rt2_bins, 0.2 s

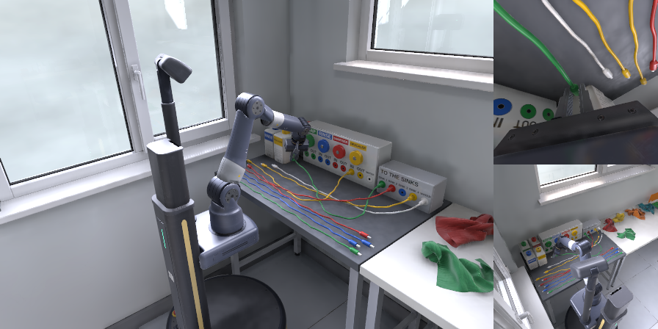R 550 109 66, 14 41 -90, -87 49 9, 14. Base. Camera -574 -1113 812, 51 75 -42, 81 -59 -6

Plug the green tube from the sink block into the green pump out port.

0 133 124 133 113 128 93 255 128 128 128
